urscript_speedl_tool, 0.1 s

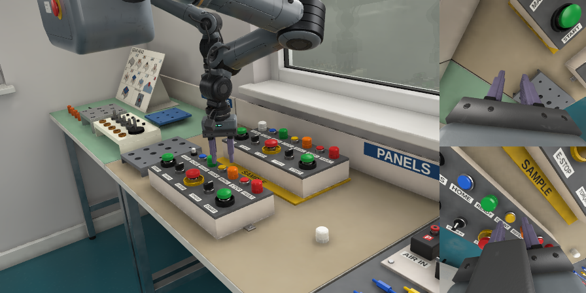R -40 494 1138, -1 100 0, 100 0 -7, 38. L -53 447 1517, 0 100 0, -46 0 -89, 34. Base. Camera 601, -4 37 93, 100 10 0

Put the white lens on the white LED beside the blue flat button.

speedl(in_tool([-0.137, 0.115, -0.046, 0.00, -0.01, -0.72]), a=5) # right
rq_move(137) # right
speedl(in_tool([0.000, 0.000, 0.000, 0.00, 0.00, 0.00]), a=5) # left
rq_move(162) # left
set_base([0.000, 0.000, 0.00])
